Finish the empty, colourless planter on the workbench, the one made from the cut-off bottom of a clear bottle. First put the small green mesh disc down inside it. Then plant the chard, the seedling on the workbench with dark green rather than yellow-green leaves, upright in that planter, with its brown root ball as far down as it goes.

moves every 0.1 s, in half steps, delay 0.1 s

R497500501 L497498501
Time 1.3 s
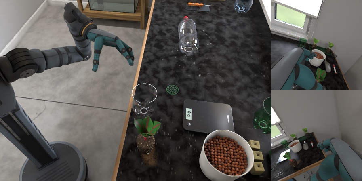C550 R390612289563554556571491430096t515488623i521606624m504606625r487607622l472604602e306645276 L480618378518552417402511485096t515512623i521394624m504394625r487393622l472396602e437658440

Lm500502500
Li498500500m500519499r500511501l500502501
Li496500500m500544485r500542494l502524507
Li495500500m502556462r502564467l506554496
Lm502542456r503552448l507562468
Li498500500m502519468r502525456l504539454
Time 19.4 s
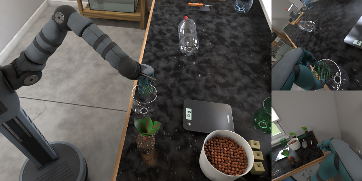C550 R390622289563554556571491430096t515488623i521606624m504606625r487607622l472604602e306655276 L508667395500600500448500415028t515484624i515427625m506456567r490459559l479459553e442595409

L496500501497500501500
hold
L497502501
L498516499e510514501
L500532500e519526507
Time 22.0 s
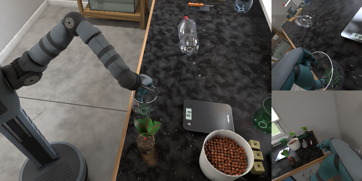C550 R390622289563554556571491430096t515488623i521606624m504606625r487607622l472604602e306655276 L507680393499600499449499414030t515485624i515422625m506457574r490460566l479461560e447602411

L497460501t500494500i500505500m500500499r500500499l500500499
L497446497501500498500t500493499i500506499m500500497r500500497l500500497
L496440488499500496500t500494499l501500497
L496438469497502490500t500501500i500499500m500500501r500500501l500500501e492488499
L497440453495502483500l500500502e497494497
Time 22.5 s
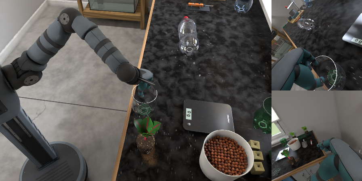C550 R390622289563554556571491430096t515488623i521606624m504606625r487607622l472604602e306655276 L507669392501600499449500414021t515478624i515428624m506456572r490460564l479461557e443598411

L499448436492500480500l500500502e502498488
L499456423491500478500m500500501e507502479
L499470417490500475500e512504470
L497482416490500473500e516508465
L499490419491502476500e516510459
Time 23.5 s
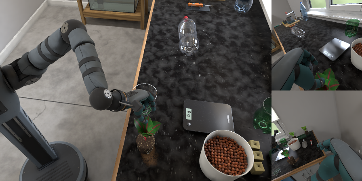C550 R390622289563554556571491430096t515488623i521606624m504606625r487607622l472604602e306655276 L510655351540591485449508414025t515481624i515425625m506457574r490460566l478461559e449602397

L497500478e502504477
L498498493499502497500e501502490
hold
hold
hold
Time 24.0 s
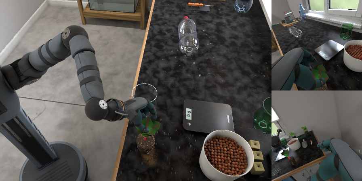C550 R390622289563554556571491430096t515488623i521606624m504606625r487607622l472604602e306655276 L510656345545588482449509414025t515481624i515425625m506457574r490460566l478461559e450603393

hold
L497498503
hold
L499500504
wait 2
L497498501
Lt500502500i500497500m500500501
Lt500513501i500488500m499497510r500499504l500500501
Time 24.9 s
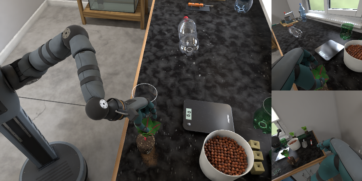C550 R390622289563554556571491430096t515488623i521606624m504606625r487607622l472604602e306655276 L510656346545588482449509414025t515481624i515425625m506457574r490460566l478461559e450603393

Lt498532498i502468495m498473535r499493527l501500517
Lt500543490i505453485m497435539r495455548l497481540
Lt503541482m499420522r495420536l492439540
Lt502526484m500441502r497420512l489419511
Lt499512490i502492494r501453494l493433485
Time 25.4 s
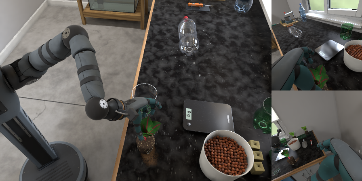C550 R390622289563554556571491430096t515488623i521606624m504606625r487607622l472604602e306655276 L510656346545588482449509414096t515523617i519380614m504400617r483422614l476443600e450603393

Lt500507494i501495496m500489495r503482492
Lt500502498i501496497m500494497r502492495l501491491
L497504501t500496504i500503503m500502503r502502502l503505505
L497520501t500488509i500510509m500511509r501510508l503510510
L497536501t500488509i500512510m500512510r501511509l502510510
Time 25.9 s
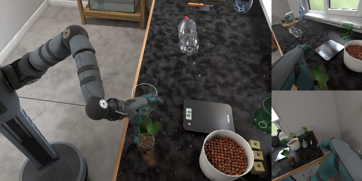C550 R390622289563554556571491430096t515488623i521606624m504606625r487607622l472604602e306655276 L510656346545588482449509414096t515535608i521371608m504371609r487371606l470378587e450603393

L497542501500498500500t500489507i500513509m500513509r500511508l501510508
L497540501i500514509m500513508r500511507l500511508
L496536499i500513507m500513506r500511507l500509506
L496534501t500497502i500507504m500505503r500509505l500505503
L497530501t500496502i500505502m500504501r500504502l500502501
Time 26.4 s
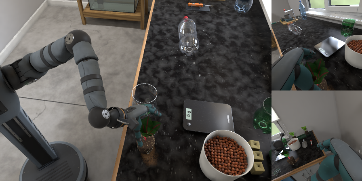C550 R390622289563554556571491430096t515488623i521606624m504606625r487607622l472604602e306655276 L510666345545588483450509414096t515521618i521388622m504389623r488388618l472393601e452606391

L497522501t500492504r500503500
L497510501t500494503
Lr500501500
Lt500497501m500501500
Lt500496501i500503501m500502501
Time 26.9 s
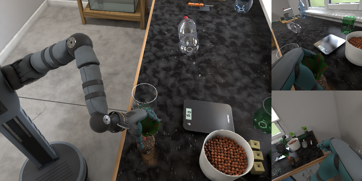C550 R390622289563554556571491430096t515488623i521606624m504606625r487607622l472604602e306655276 L510672345545588483450509414096t515513623i521395625m504395625r488395621l472397602e453608389

Lt500498501i500504501m500505500r500505500l500499500
Lt500494501i500509500m500510500r500510500l501503502
Lt500489501i500511500m500512500r500512500l501506503
Lt500486500i500510499m500512500r500512500l501507504
Lt500488500i500511500m500512500r500512500
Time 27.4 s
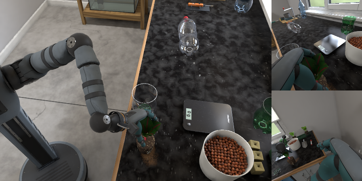C550 R390622289563554556571491430096t515488623i521606624m504606625r487607622l472604602e306655276 L510672345545588483450509414081t515502625i521407625m504407625r488406621l472401605e453608390

Lt500489500i500512500m500512500r500512500
Lt500487500i500513500m500512500r500512500l500504502
Lt500488500i500512500m500512500r500512500l500508503
Lt500489500i500512500m500512500r500512500l500509503
Lt500502500i501500500l500511502
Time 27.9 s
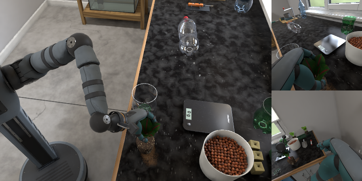C550 R390622289563554556571491430096t515488623i521606624m504606625r487607622l472604602e306655276 L510672345545588483450509414049t515486624i521422625m504423625r488423621l472407608e453608390

Lt500496500i500502500m500498500r500502500l500512500
Lt501489499i500504499m500497499l500513500
Lt501484498i500507499m500498499
Lt501487498m500501499r500499500l500504500
Lt501487499i500511499m500505499r500502500l500503500
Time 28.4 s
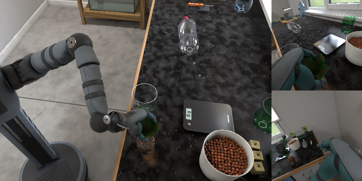C550 R390622289563554556571491430096t515488623i521606624m504606625r487607622l472604602e306655276 L510672345545588483450509414045t515483624i521422625m504425625r488429622l472426610e453608390

Lt501489499m500506499
Lm500505499
L497492501
L497478503
L498460506
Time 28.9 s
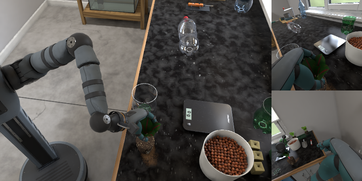C550 R390622289563554556571491430096t515488623i521606624m504606625r487607622l472604602e306655276 L510671345545588483450509414044t515484624i521423625m504427625r488430622l472428609e453608390

L497442509
L497430514e492484518
L496426518t502487498m500503499
L497426520
L497422520
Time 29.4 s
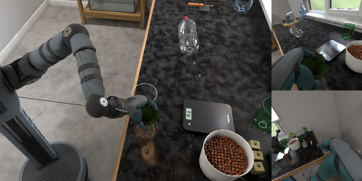C550 R390622289563554556571491430096t515488623i521606624m504606625r487607622l472604602e306655276 L510656348545588483450509414044t515483624i521423625m504427625r488430622l472428609e450603395

L498420525
L498420535
L497428550
L497446569
L496464583e495516568
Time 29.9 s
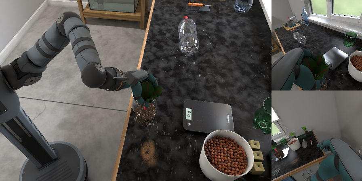C550 R390622289563554556571491430096t515488623i521606624m504606625r487607622l472604602e306655276 L510634358545588483450508414043t516483624i521423625m504427625r488430622l472428609e445598404

L498482590
L498498590
L499504589e485528569
L496506583e479524560
L494508566e479518548
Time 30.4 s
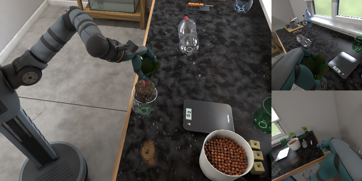C550 R390622289563554556571491430096t515488623i521606624m504606625r487607622l472604602e306655276 L510631383545588482450508414043t516483624i521423625m504427625r488430622l472428609e443605425

L495510545e483508530
L497504522e489498513
L497498508
hold
hold
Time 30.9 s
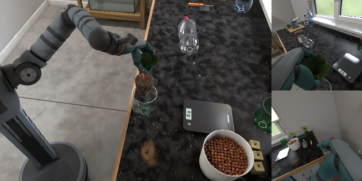C550 R390622289563554556571491430096t515488623i521606624m504606625r487607622l472604602e306655276 L510633391545588483450509414043t516483623i521423625m504427625r488430622l472428609e439608433

hold
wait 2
L494496500
hold
hold
L498518506498500499500t502489499i499511498
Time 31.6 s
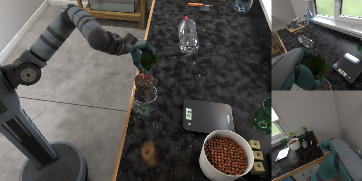C550 R390622289563554556571491430096t515488623i521606624m504606625r487607622l472604602e306655276 L510633391545588483450509414043t516483623i521423625m504427625r488430622l472428609e439607432

L500538506496500499500
L499548504
L497550503t501488499i499509499
L496552501
L496550501
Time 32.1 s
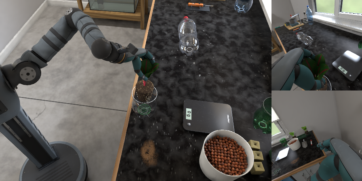C550 R390622289563554556571491430096t515488623i521606624m504606625r487607622l472604602e306655276 L510644392545587481450508414043t516483624i520424625m504427625r488431622l472428609e440613435

L496550501
L495550502
L497548503
L497548501
L496546501
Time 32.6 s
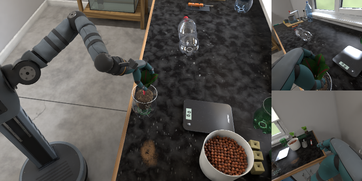C550 R390622289563554556571491430096t515488623i521606624m504606625r487607622l472604602e306655276 L510659392545587481450508414043t516483624i520424625m504427625r488431622l472428609e441617437

L496540501t499488499
L497528501
L497518501
L495508502
L495502502
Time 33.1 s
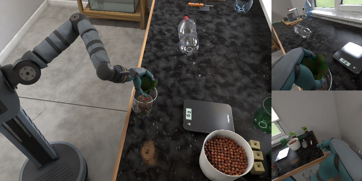C550 R390622289563554556571491430096t515488623i521606624m504606625r487607622l472604602e306655276 L510667391546587481450508414043t515484624i520424625m504427625r488431622l472428609e442619436

hold
L497502501
L497502501500500500500t501491499i500507499
Lt500497500i500502500m500501500
Lt500501500i500499500m500499500r500499500l500499500
Lt499501500i500499500m500498500r500498500l500498500
Lt500502500i500499500m500498500r500497500l500497500
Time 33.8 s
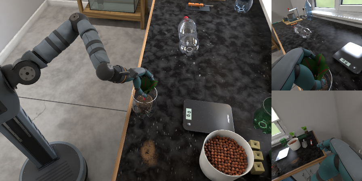C550 R390622289563554556571491430096t515488623i521606624m504606625r487607622l472604602e306655276 L510668392546587481450508414046t515485624i521422625m504426625r488430622l472428609e442618436

Lt500502500i500498500m500497500r500497500l500497500
Lt500505500i500494500m500493500r500493500l500493500
Lt500511500i500488500m500486500r500486501l501486500
Lt500513500i500487500m500484500r500484501l501484498
Lt500509500r500485500
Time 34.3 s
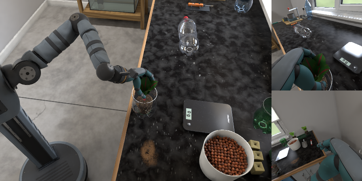C550 R390622289563554556571491430096t515488623i521606624m504606625r487607622l472604602e306655276 L510668392545587481450508414059t515491624i521416625m504418625r488422622l472418610e442618436

Lr500491499l500494498
Lr500495499
Ll499495498
hold
hold
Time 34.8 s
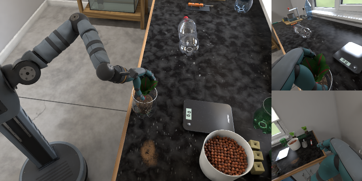C550 R390622289563554556571491430096t515488623i521606624m504606625r487607622l472604602e306655276 L510668392545587481450508414078t515500624i521407625m504407625r488406622l473406608e442618436

hold
L496496501t500501500m500499500r500499500l499496499
L496482501t500506500i500494500m500494500r500494500l499493497
L497466501t500511499i500488499m500488500r500492500l500492496
L497452501t500511499i500488499m500488500r500488500l500491496e499502502
L496444501r500493500l500493496
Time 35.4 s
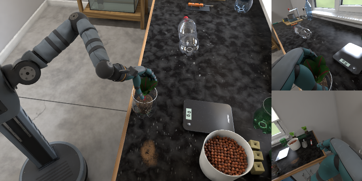C550 R390622289563554556571491430096t515488623i521606624m504606625r487607622l472604602e306655276 L510664392545587481450508414090t515505624i521401625m504401625r488401622l472402606e441618436

L487438502r500495499
L476434502t500501500
L455442501r500499500
L435454503e466466512
L427460504e456458512
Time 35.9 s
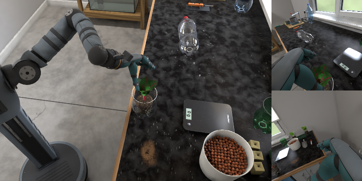C550 R390622289563554556571491430096t515488623i521606624m504606625r487607622l472604602e306655276 L505648392545587481450508414096t515513623i521393624m504393625r487393621l473398603e438614438

L427464502e452454509
L430466501e451456506
L434468502e458468506
L442474503
L454478503
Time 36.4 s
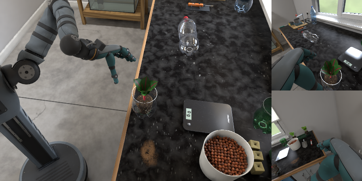C550 R390622289563554556571491430096t515488623i521606624m504606625r487607622l472604602e306655276 L486638392546587481450508414096t515513623i521393624m504393625r487393622l473398603e425603441

L474488502
hold
hold
hold
hold
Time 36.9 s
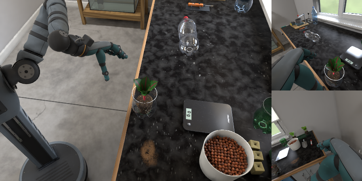C550 R390622289563554556571491430096t515488623i521606624m504606625r487607622l472604602e306655276 L480635392546587481450508414096t515513623i521393624m504393625r487393622l473398603e422602442

hold
hold
hold
hold
hold
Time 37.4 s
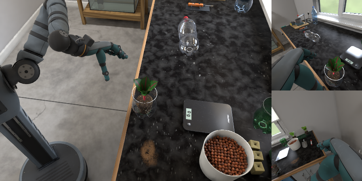C550 R390622289563554556571491430096t515488623i521606624m504606625r487607622l472604602e306655276 L480636392546587481450508414096t515513623i521393624m504393625r487393622l473398603e422602442

hold
hold
hold
hold
hold
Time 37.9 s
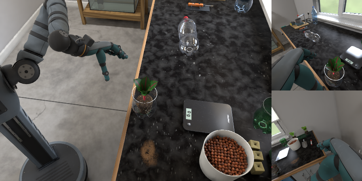C550 R390622289563554556571491430096t515488623i521606624m504606625r487607622l472604602e306655276 L480636392546587481450508414096t515513623i521393624m504393625r487393622l473398603e422602442

done
